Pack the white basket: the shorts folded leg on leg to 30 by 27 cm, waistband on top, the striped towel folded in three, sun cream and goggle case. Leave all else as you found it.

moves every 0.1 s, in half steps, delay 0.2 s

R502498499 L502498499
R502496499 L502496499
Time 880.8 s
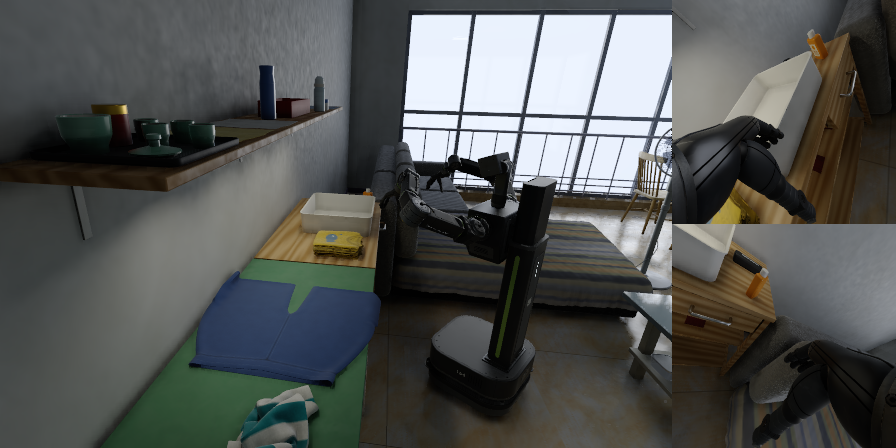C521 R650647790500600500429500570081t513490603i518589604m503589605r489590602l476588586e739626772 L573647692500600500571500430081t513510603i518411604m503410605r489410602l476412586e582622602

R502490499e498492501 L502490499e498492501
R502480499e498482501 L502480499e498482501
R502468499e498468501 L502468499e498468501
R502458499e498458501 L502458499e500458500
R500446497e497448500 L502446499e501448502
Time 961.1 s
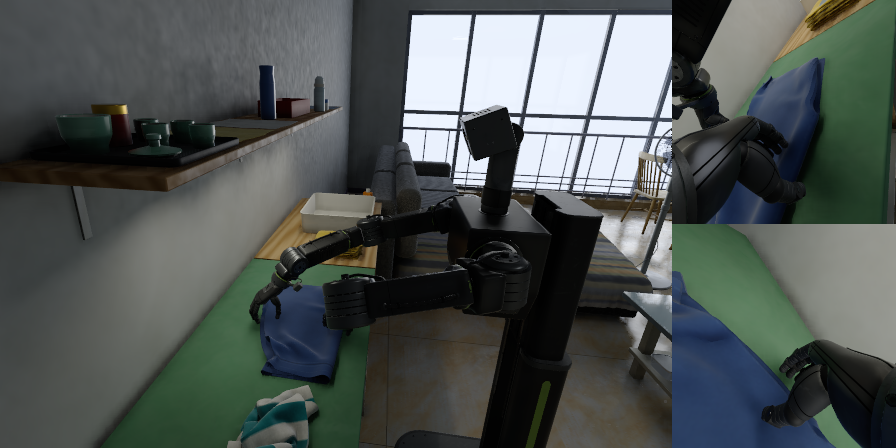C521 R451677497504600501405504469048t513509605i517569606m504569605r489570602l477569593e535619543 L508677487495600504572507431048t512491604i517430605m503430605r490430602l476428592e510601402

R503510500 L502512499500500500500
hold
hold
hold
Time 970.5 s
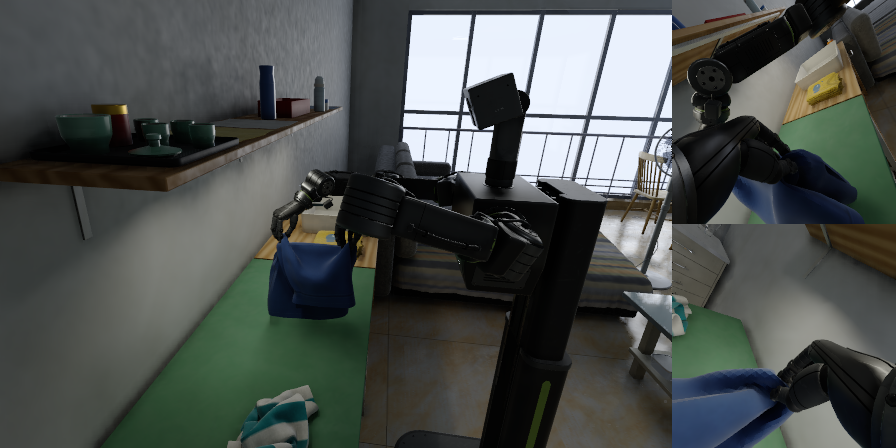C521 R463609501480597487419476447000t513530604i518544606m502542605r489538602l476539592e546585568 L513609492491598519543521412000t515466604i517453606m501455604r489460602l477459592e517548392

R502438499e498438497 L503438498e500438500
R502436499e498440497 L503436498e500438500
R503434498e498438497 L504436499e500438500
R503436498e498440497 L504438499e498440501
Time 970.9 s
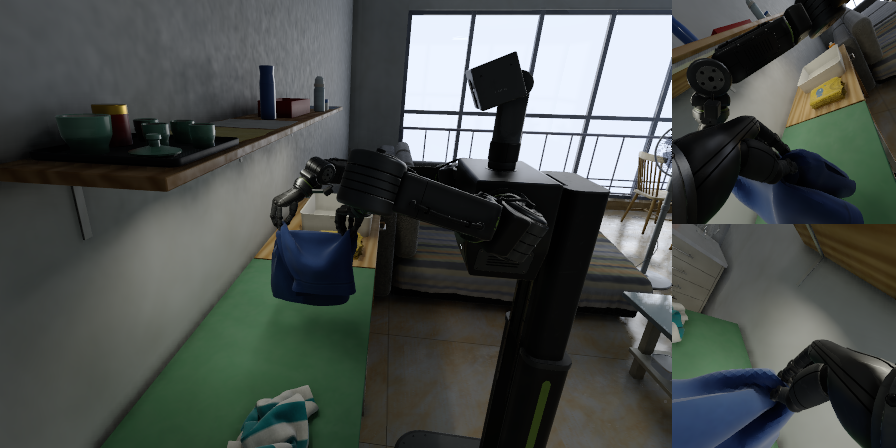C521 R463599501480597487419476447000t513530604i518544606m502542605r489538602l476539592e546576568 L513599492491598519543521412000t515466604i517453606m501455604r489460602l477459592e517538392

R504446499e499442498 L504446499e497446502
R503460500e499454498 L503460498e497458502
R503476500 L502476499e497476502
R502488499
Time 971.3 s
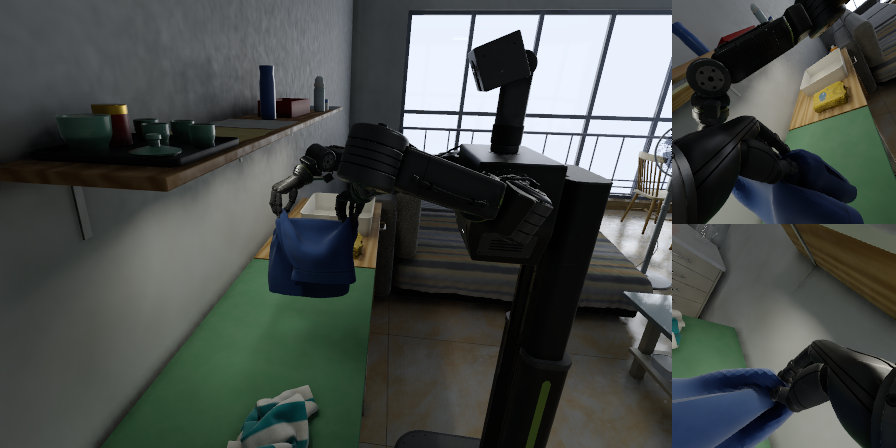C521 R463590500480597487419476447000t513530604i518544606m502542605r489538602l476539592e546566568 L513590492491598519543521412000t515466604i517453606m501455604r489460602l477459592e517529392

hold
hold
hold
hold
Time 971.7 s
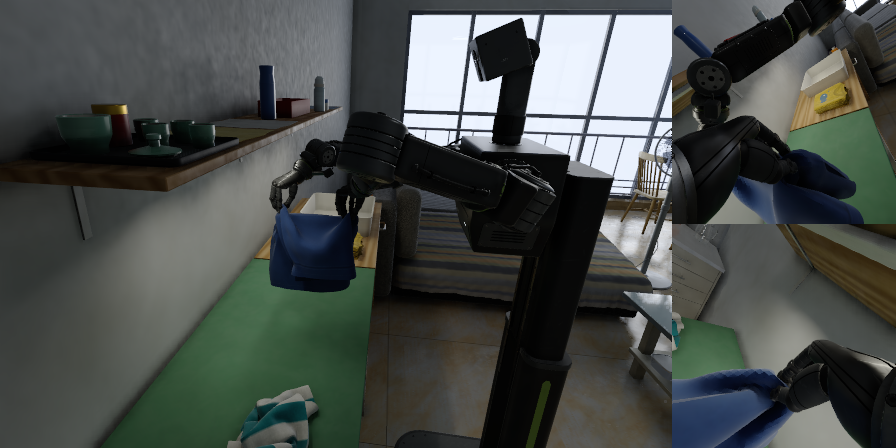C521 R463587501480597487419476447000t513530604i518544606m502542605r489538602l476539592e546563568 L513587492491598519543521412000t515466604i517453606m501455604r489460602l477459592e516526392

hold
B500498500
B500494500
B500488500
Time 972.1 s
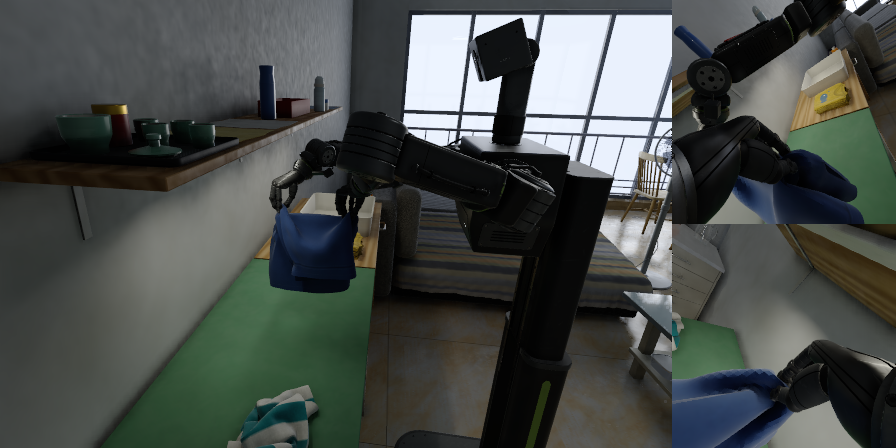C521 R463587501480597487419476447000t513530604i518544606m502542605r489538602l476539592e546562568 L513587492491598519543521412000t515466604i517453606m501455604r489460602l477459592e516526392

B500483500
B501478500
B501474500
B501469500
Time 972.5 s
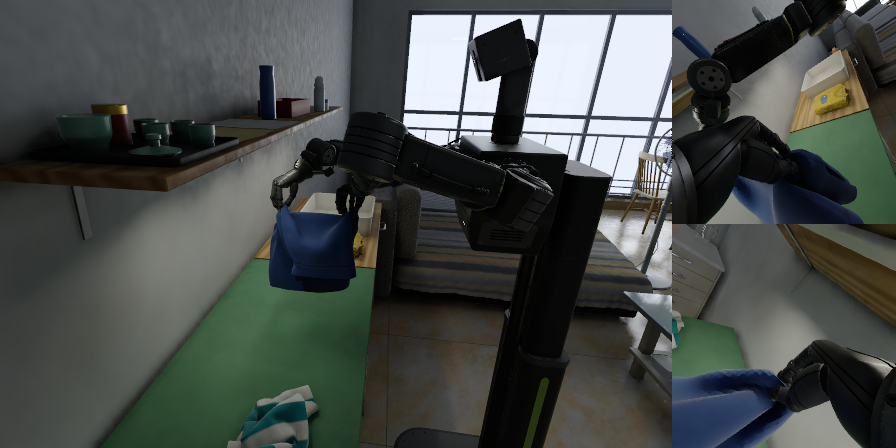C521 R464587503480597487419476447000t513530604i518544606m502542605r489538602l476539592e547562572 L513587494491598519543521412000t515466604i517453606m501455604r489460602l477459592e517526396

B500465500
B500461500
B501456500
B501452500
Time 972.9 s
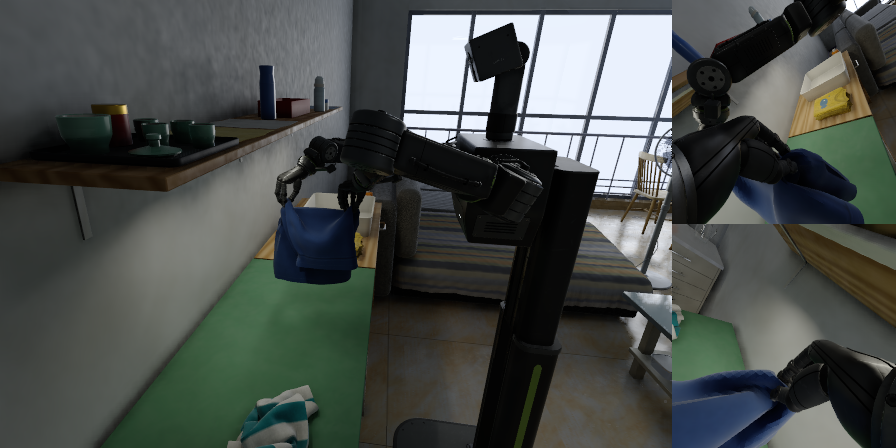C521 R465587516480597487419476447000t513530604i518544606m502542605r489538602l476539592e548562584 L515587508491598519543521412000t515466604i517453606m501455604r489460602l477459592e518526408

B501449500
B501446500
B501442500
B501439501
